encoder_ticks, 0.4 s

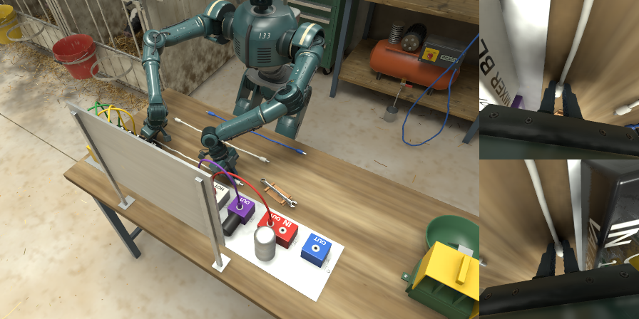R joints 97 21 -124 70 -90 81 -41, 555 -243 835, 0 -43 -90, 100 0 0, 14. L joints 91 16 -113 66 -97 89 -39, 556 191 835, 0 43 -90, -100 0 0, 14. Torso joints 354. Base. Camera 1171 705 1889, -51 -40 -76, -56 83 -6
3149,2286,638,2847,1022,2975,1582,14,3078,2233,765,2800,948,3063,1604,14,354,0,0,2048

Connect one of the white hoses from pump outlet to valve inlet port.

3183,2342,657,2917,1017,2940,1605,0,3106,2292,789,2883,947,3030,1642,0,354,0,0,2048
